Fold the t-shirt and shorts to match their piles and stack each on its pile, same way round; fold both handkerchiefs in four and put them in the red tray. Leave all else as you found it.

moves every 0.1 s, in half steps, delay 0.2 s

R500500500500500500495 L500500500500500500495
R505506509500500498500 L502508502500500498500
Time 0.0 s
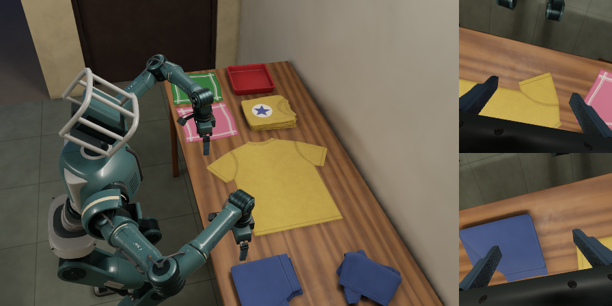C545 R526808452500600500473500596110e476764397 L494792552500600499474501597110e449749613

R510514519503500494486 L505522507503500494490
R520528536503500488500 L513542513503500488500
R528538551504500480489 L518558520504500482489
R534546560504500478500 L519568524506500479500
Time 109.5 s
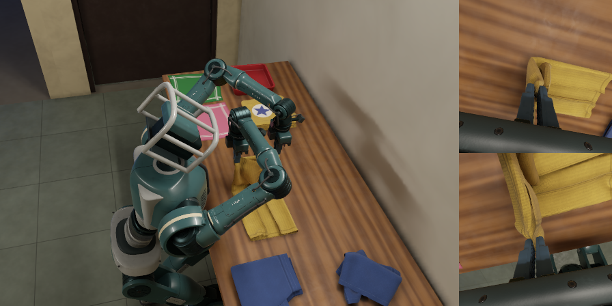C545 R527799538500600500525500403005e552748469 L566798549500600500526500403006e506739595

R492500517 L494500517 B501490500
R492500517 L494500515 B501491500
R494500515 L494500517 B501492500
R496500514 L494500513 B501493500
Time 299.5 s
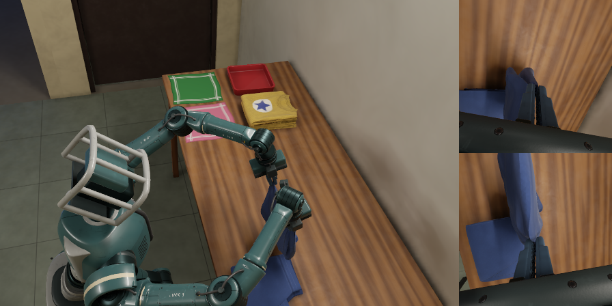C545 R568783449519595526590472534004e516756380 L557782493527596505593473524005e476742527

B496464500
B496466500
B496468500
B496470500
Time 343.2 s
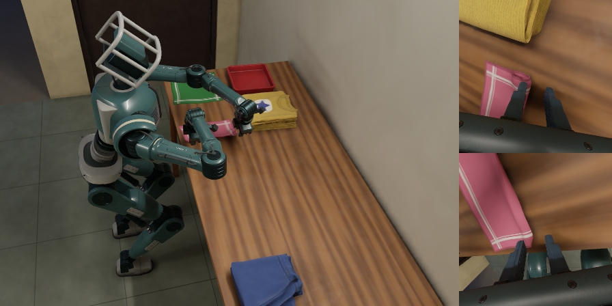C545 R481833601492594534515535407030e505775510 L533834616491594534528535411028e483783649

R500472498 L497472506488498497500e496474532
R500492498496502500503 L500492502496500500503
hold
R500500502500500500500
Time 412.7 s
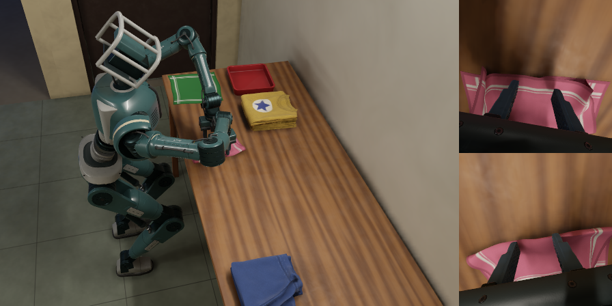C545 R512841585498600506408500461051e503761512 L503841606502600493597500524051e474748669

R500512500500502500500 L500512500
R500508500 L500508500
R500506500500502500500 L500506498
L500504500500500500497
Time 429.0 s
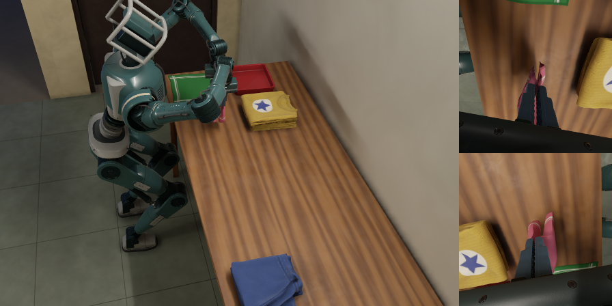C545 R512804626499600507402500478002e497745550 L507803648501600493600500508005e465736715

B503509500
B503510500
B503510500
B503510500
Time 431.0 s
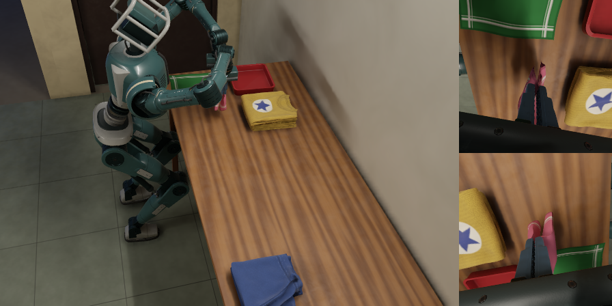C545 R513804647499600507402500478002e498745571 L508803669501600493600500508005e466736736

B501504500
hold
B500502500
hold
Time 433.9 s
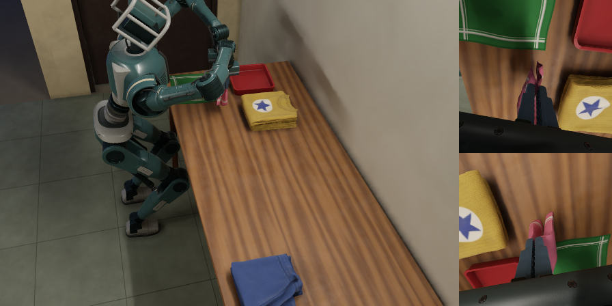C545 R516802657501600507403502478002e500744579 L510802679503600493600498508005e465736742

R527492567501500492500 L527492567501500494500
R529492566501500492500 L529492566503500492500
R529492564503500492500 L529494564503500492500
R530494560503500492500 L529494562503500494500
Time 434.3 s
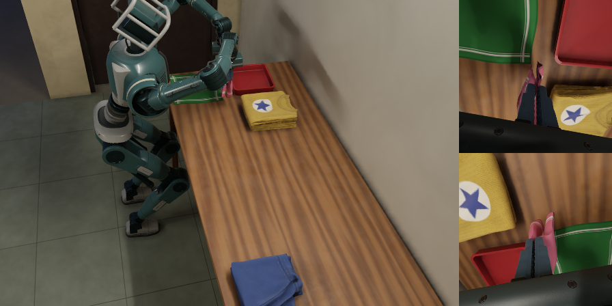C545 R522800672506600508403507478002e503742595 L516800694508600495599492508005e460738752

R530496558503502492500 L530496558503500494500
R532496556503502492500 L532496556503500492500
R532496554503500492500 L532498554503500492500
R532496552503500492500 L532498552501500494500
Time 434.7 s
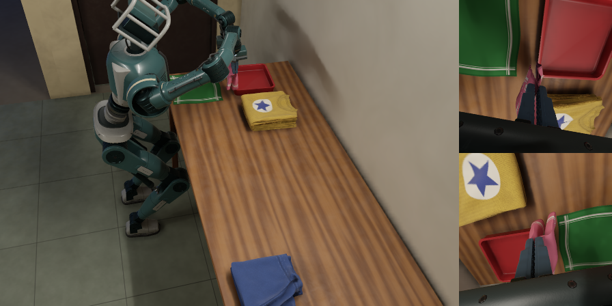C545 R528799683510599510403512479002e504742604 L522799705512599496599488507005e458739756

R533498548503500492500 L533498550501502494500
R535498544501500492500 L535498546503502492500
R536498542501502492500 L536498542503500492500
R538500540503502492500 L538500540503500492500
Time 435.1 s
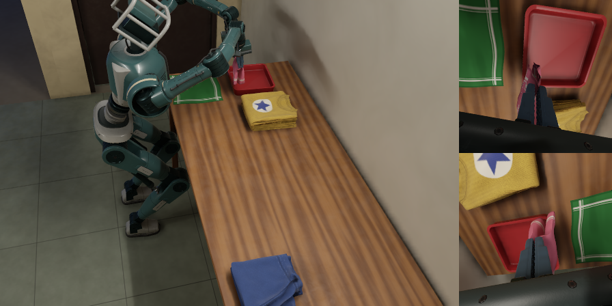C545 R535799694515598511404517479002e504743615 L529798716517599497598483506005e457742760

R538500538503500490500 L538500538503500492500
R540500537503500490500 L538502534503500490500
R540502537503500488500 L540504535503500490500
R540504535503500488500 L542504535503500488500
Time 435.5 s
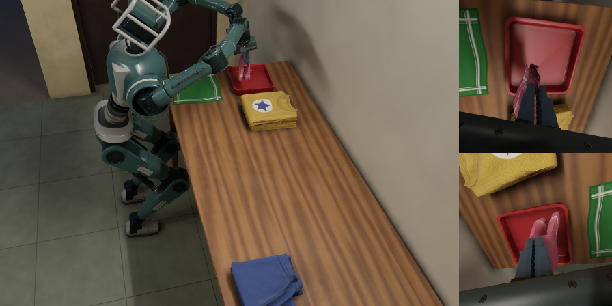C545 R543799702521597512405523480002e504746625 L537798724522597499597478506005e458744761

R541506533503500488500 L541506533503500488500
R541506531503500488500 L541508533503500488500
R541508529503500488500 L541508531501500490500
R539510527503502488500 L541510527501502490500
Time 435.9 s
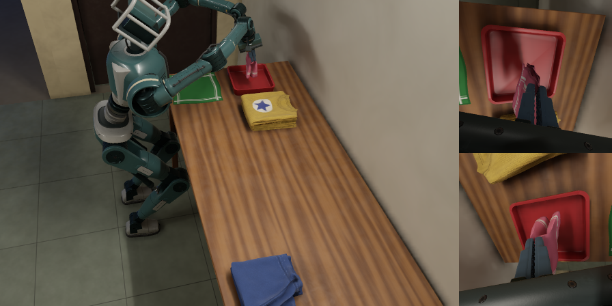C545 R551800709528595514407530481002e502750634 L546799731530595501595470505005e460746762

R540508525503502490500 L540510523503500490500
R536508522503500490500 L536510520503500490500
R532508518501500490500 L532508518503500490500
R527508513501500492500 L527508513
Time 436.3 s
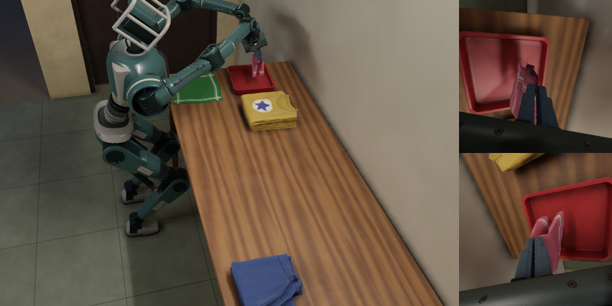C545 R560802715534593515409537482002e501756642 L554801737537593502593463505005e462750761

R521506510503500494500 L521506510501500494500
R515504506 L515504506
R509502505500500498500 L509502505
L504502500500500498500
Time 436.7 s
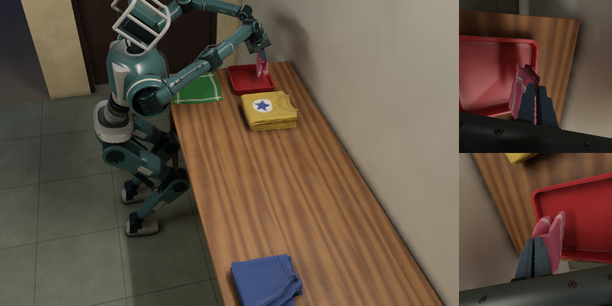C545 R565803717539591517411542482002e498761649 L560803739541591503591459504005e465752760

R502500500
hold
hold
hold
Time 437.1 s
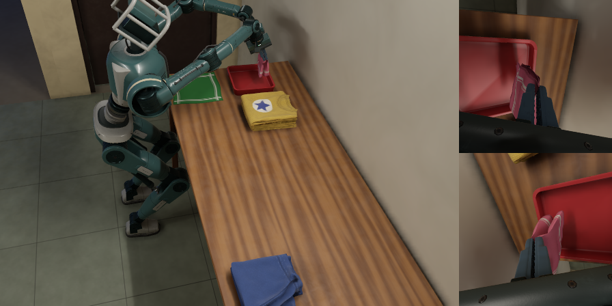C545 R566804718539590516411542482002e497762651 L561803740542591503591458504005e465753760

hold
hold
hold
hold
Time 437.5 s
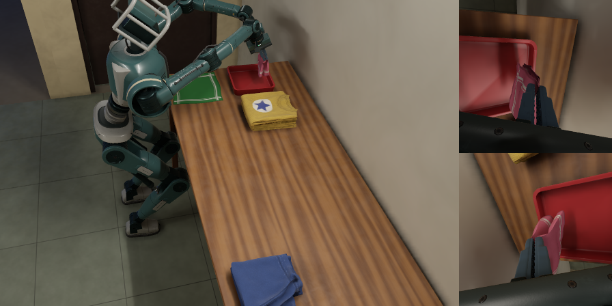C545 R566804718539590516411542482002e497762651 L561803740542591503591458504005e465753760

hold
hold
R502504500 L502504500
R504510500 L502510500e502498496
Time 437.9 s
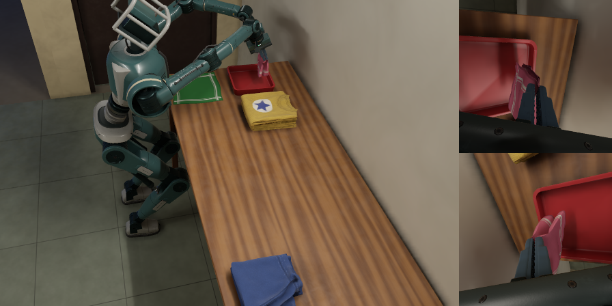C545 R566804718539590516411542482002e497762651 L561803740542591503591458504005e465753760

R504520498 L504518498
R506526499 L506524499
R506530497 L506532499
R504534498 L504534498
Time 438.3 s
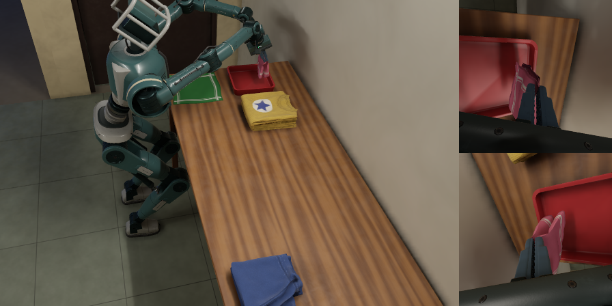C545 R567806717539590516411542482002e498763651 L561806739542591503591458504005e465753759

R502532498500500498500 L502532496
R500530498 L498530498
R492528497 L492528497
R486526496 L484524496
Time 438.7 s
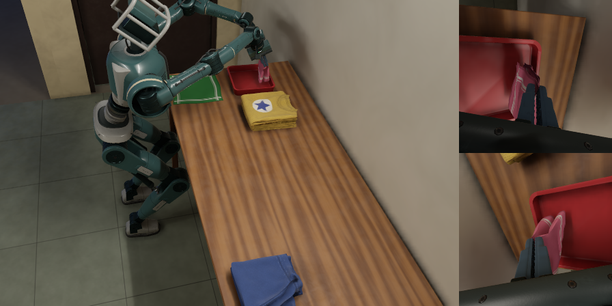C545 R567813717540590517411543482002e500765649 L562813739542591503591458504005e467756759

R481524494 L478524496
R477524493 L474524495
R477524493 L476524495
R478524496 L476524495
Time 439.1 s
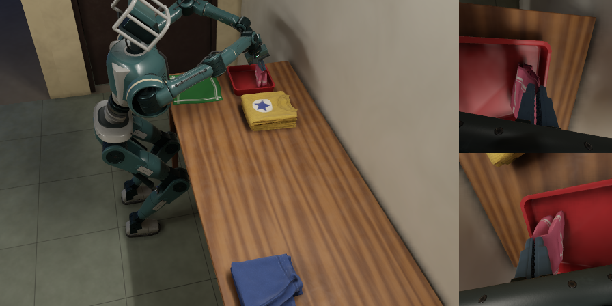C545 R564819716540590517411543482002e503764644 L559818738542591503591458504005e465757762

R476526495 L476526495
R477528493 L477528493
R477528493 L477528493
R476528495 L475528493
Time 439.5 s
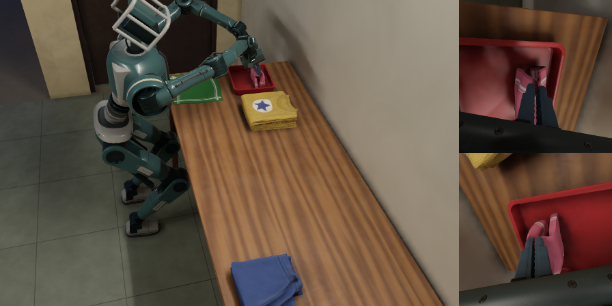C545 R559824715540590517411543482002e505763640 L553824737542591503591458504005e463757765

R476528495e500492496 L474528495
R476528495 L476526495
R476526495 L476526495
R477526493 L474526495
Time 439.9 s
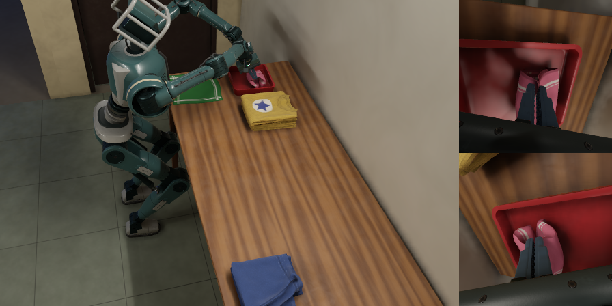C545 R554830714540590517411543482002e505762637 L548829736542591503591458504005e461757767

R477526493 L477526493e492516515
R479526494 L477526493
R480524496 L478524496
R480522496 L480522496
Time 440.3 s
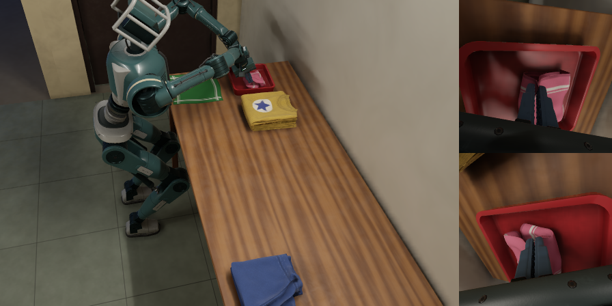C545 R548836713540590517411542482002e506761636 L543836735542591503591458504005e459760770

R484518496 L484518496
R488514497 L488514497
R492510497 L492508499
R494506497 L494506499
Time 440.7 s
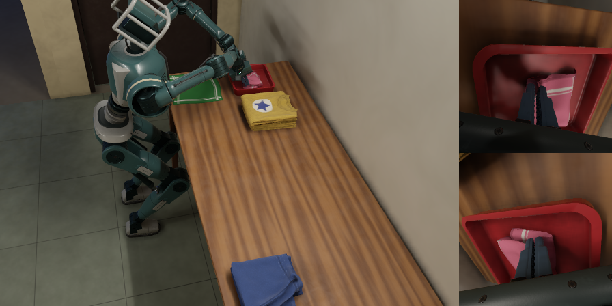C545 R545840712539590517411542482002e506761636 L539840734542591503591458504005e458761772

hold
R500502500
hold
hold
hold
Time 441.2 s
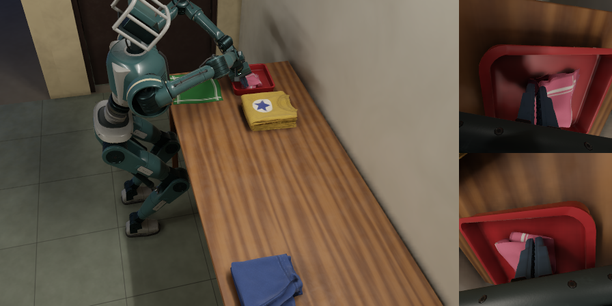C545 R544841712539590517411542482002e506761636 L538840734542591503591458504005e458761772

R502494500498502500500 L502496500
R504488500498502502500 L506488501500502502500
R508478501500502504500 L510478501499502506500
R510472499499500506500 L510472501499502506500
R508468499499502506500 L510468499499502506500
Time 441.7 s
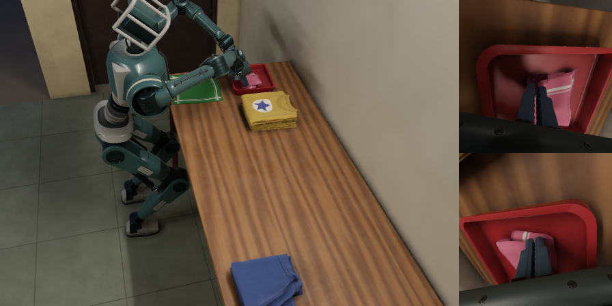C545 R544839712539591516411541483002e506761636 L539839734541591502591459503005e458761772

R504466500499502506500 L508468499499502506500
R502466498497502506500 L504466498499502508500
R500466496497502508500 L500466496499502508500
R496464496499502508500 L499462494497502506500
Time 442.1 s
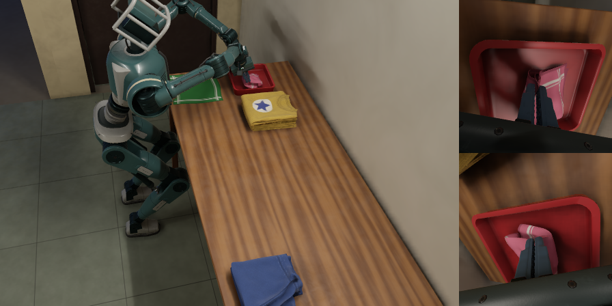C545 R546832712535593515409537483002e506760635 L541832734536593501593464502005e458759770

R493464493499502506500 L495464493497502506500
R491464493499504506500 L492464495499502508500
R489464493499504508500 L493466493499504508500
R489466493499502508500 L493466493499504506500
